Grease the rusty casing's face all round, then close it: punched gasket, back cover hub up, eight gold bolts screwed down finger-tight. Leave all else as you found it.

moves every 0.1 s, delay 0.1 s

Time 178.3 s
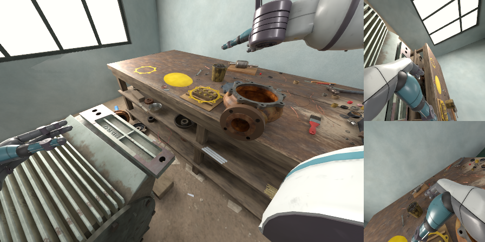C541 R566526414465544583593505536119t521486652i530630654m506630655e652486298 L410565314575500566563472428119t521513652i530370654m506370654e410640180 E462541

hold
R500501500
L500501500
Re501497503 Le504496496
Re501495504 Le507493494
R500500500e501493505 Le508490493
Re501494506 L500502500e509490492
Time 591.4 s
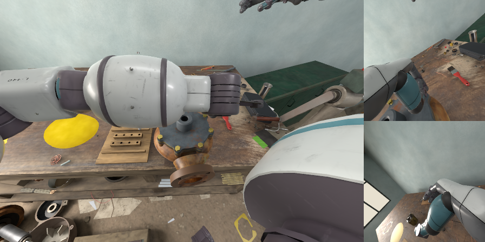C548 R572511419412538471469502595084t521506653i530610655m506610655e621453306 L528589347504599517504516401000t530445600i526441653m508445593e413532294 E462548

L494500485i500499500
L487500496e490497494
L482500503e485496491
L480500501i499499500e482498489
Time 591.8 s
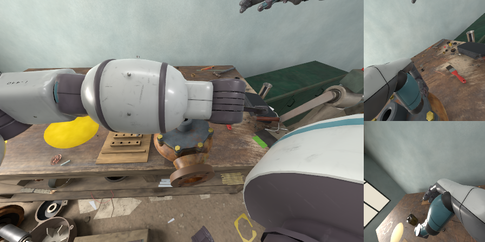C548 R572511419412538471469502595084t521506653i530610655m506610655e621453306 L526589342504598517504517401000t530446600i526442653m508445593e410531292 E462548

L479500500i499498501e481500488
L482501501e484500490
L488501512i499496501e493500495
L497502520i500499500e499501500
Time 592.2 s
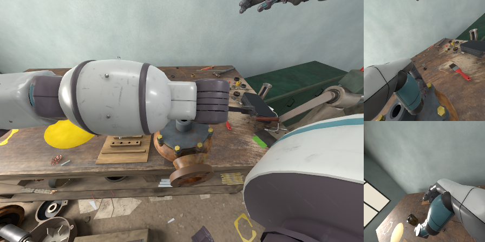C548 R572512419412538471469502595084t521506653i530610655m506610655e621454306 L519589342504598517504517401000t530446600i526441653m508445593e404532288 E462548

L505500516
L513500503i500501500
L518500497i500502500
L522500498i500502500
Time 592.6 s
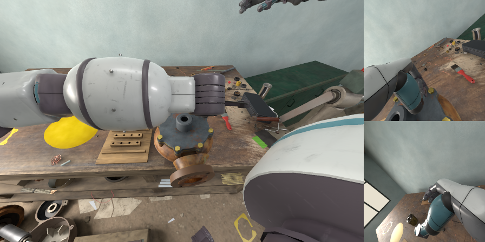C548 R572512419412538471469502595084t521506653i530610655m506610655e621453306 L521589347504599517504516401000t530445600i525437655m508445593e407532290 E462548

L522501500i501503499
L518502499i501505499
L510501490i501504499e508497504
L503499480i500501500
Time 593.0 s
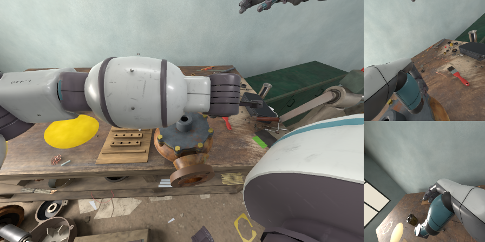C548 R572512419412538471469502595084t521506653i530610655m506610655e621453306 L528590347504599516504516401000t530446600i526440654m508445593e413533294 E462548

L494499485
L488500496
L482500503
L480500502
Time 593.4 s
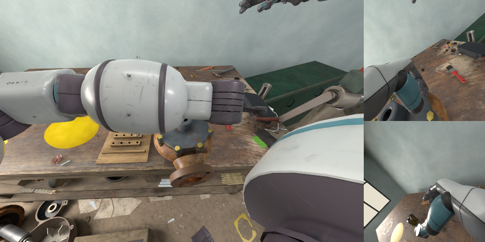C548 R572512419412538471469502595084t521506653i530610655m506610655e621454306 L526589342504598517504517401000t530446600i526441653m508445593e410532292 E462548

L479501500e482498489
L482501500i499496501
L488501512
L496500521
